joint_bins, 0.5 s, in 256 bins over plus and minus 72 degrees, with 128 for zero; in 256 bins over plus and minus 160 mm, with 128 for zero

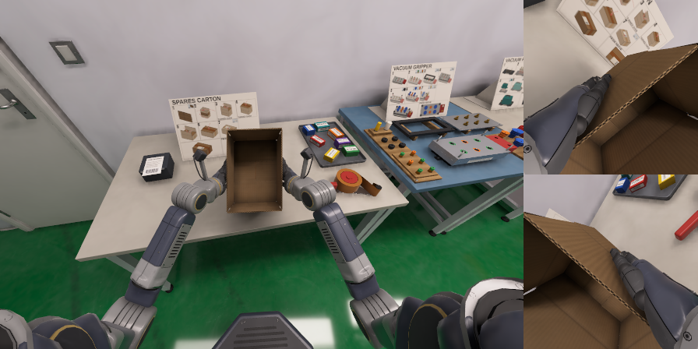R joints 32 20 -49 103 21 -55 101, 567 -39 947, 42 87 -26, 72 -50 -49, 30, tips 55 104 75, 27 144 97, 4 154 102, -18 145 97, -40 123 85. L joints 35 24 -56 101 24 -54 102, 570 30 946, 38 -89 -26, -74 -46 49, 29, tips 55 -104 75, 27 -143 97, 4 -153 102, -18 -145 97, -39 -123 85. Torso joints 565. Base. Head -3 47. Camera 113 -4 1426, 68 -4 -73, -5 -100 0

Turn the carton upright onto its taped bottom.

117 155 134 109 151 98 146 75 128 128 128 128 129 127 128 128 126 128 128 128 128 128 128 114 155 136 107 152 99 145 76 128 128 128 128 128 128 129 127 128 128 130 130 128 128 128 128 128 128 128 128 128
